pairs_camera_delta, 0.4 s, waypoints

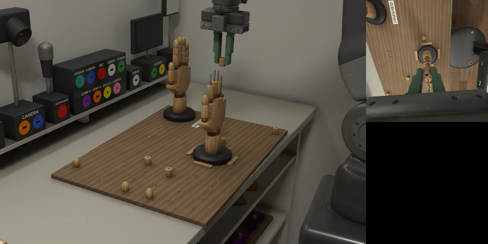R 100 -159 1232, -3 93 38, 88 20 -43, 17. Base. Camera 585, 3 -93 -38

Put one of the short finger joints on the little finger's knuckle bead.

position x=-1 y=+25 z=+10 grip=-17 | base forward=+0 left=+0 turn_left=+0.0
